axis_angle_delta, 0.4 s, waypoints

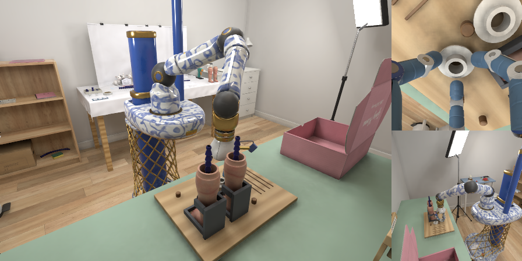R 527 -48 48, 0 1 -100, 40 -92 -1, 38, tips 0 -28 147, 23 14 147, -23 13 147. Base. Camera 930 -438 468, -74 53 -41, 58 82 0

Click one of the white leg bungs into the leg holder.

position: 0.0 0.0 -0.5; rotation: 0.19 -0.89 0.40 0.1; gripper: 3.3; thumb: 0.0 0.6 0.0; index: -0.4 -0.3 0.0; middle: 0.4 -0.2 0.0
base: 0.0 0.1 0.0
